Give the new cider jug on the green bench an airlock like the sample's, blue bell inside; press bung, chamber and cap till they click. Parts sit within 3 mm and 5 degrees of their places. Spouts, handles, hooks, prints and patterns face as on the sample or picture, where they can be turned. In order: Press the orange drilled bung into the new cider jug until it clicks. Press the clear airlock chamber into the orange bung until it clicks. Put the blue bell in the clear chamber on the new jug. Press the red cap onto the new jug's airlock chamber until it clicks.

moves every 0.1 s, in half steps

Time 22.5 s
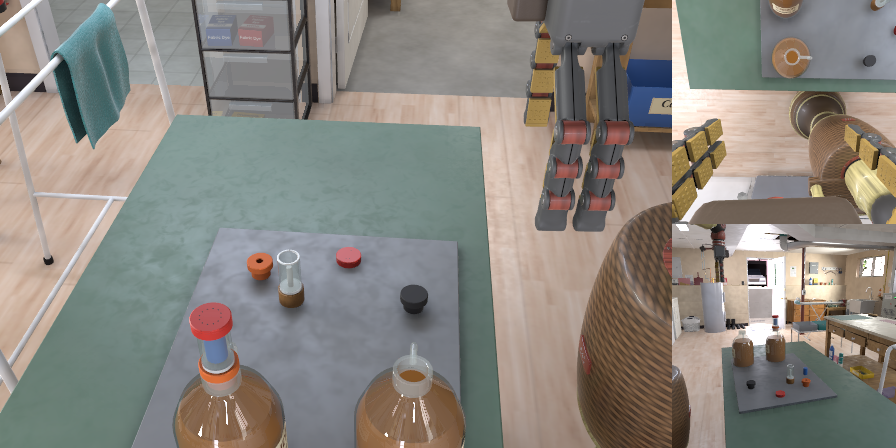C539 R541582364500600500506500600132e626513427

R503498503500500500460
R499500507500500500460
R492502517500502500460
R481510535
R469520553500504500500
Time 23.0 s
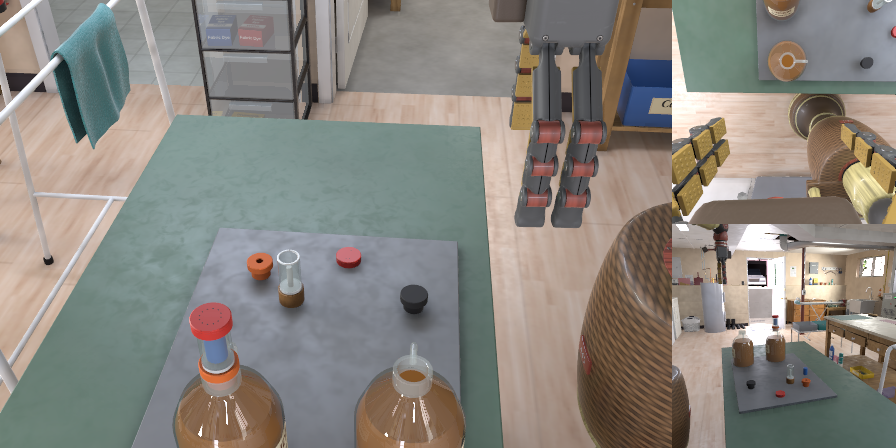C539 R538584368501600500507500600123e625513427

R457530570500506500460
R447534578501506502460
R443538584501508502460
R443542584501508502461
R444542586501508502500
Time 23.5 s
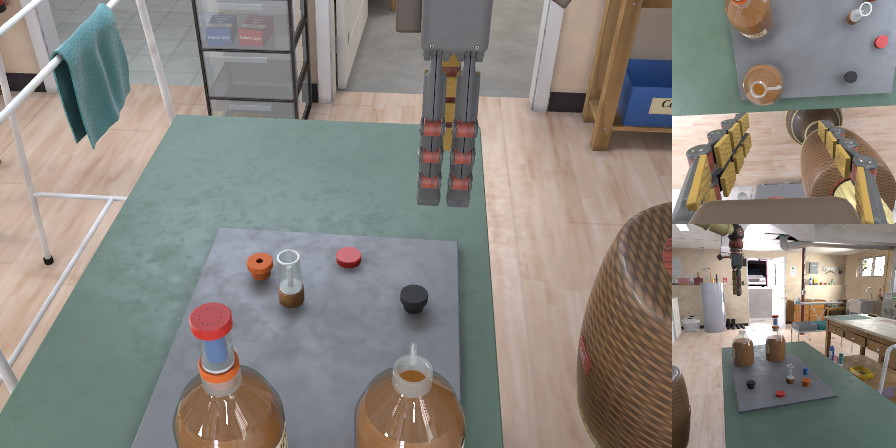C539 R523595389501600499514501599077e621514428

R443542584501510502500
R443544584503510501500
R443546584503510501500
R445546583502510504500
R445546583502510504500
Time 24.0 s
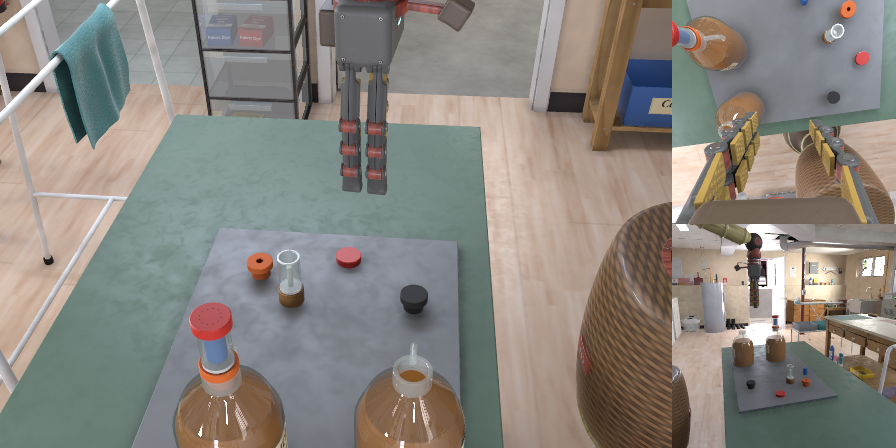C539 R507608411501600499523501597062e610517430

R447548583503508501500
R446552581503510501500
R445554579501510502500
R445554579501510502500
R448556580501510502500
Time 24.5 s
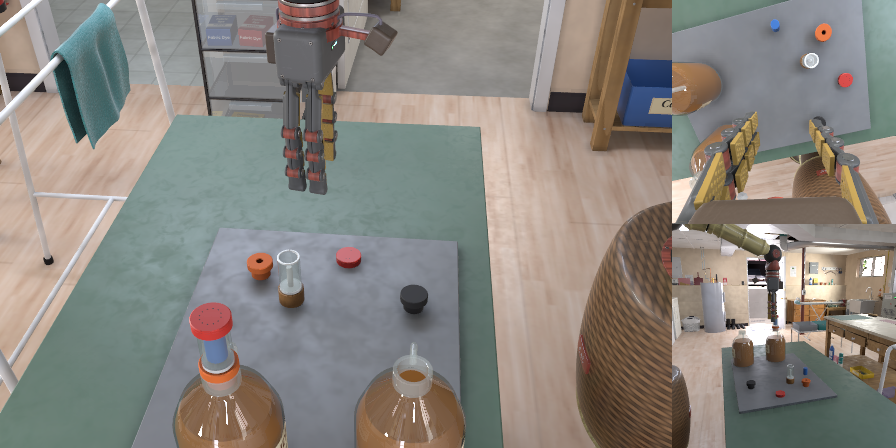C539 R492623432501600499532500595062e595522434

R447560578502510504500
R448562576502510504500
R449564573503508501500
R453568571503508501500
R454572569501508502500
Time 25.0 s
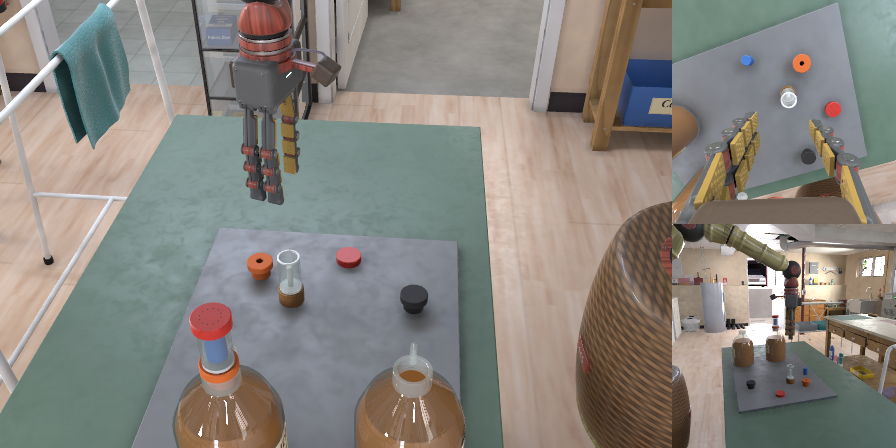C539 R479641452501600500540500592062e578531441

R457576565501508502500
R459580560501508502500
R465588550502508504500
R470596542502508504500
R480594529
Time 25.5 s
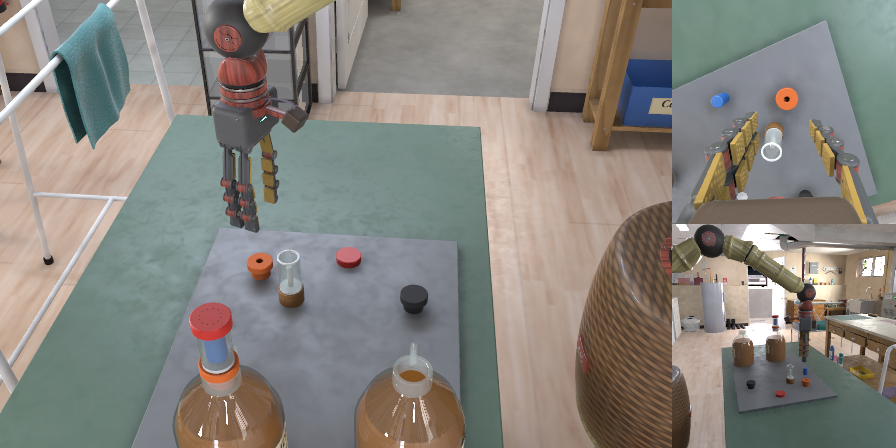C539 R469665466501600499546500589062e562545449

R488586516501502502500
R494566507
R500544500
R502520499
hold
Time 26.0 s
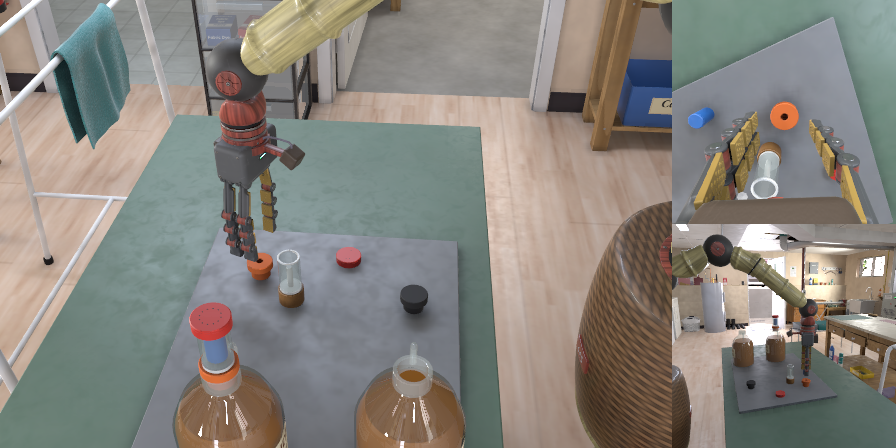C539 R468679467500600500547500588062e556553451

hold
hold
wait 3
R504494498
hold
hold
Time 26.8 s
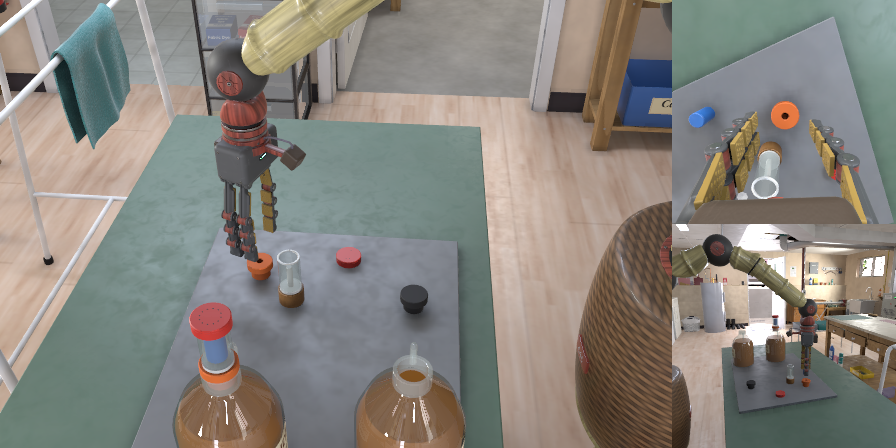C539 R468678467500600500547500588062e556552451

R503496501
hold
R503498501
R503506501
R502516504
R500530504
R500538504
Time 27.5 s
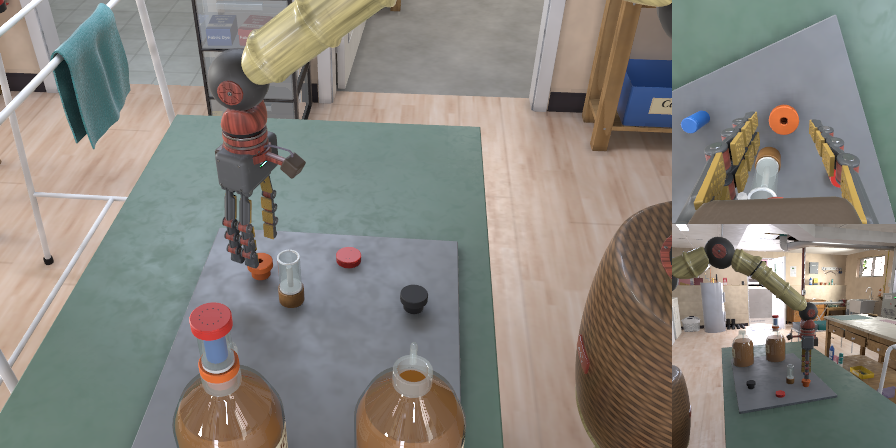C539 R468683468500600500547500588062e555554451

R501534502
R503522501501500502473
R504516498
R502512499500500500500
hold
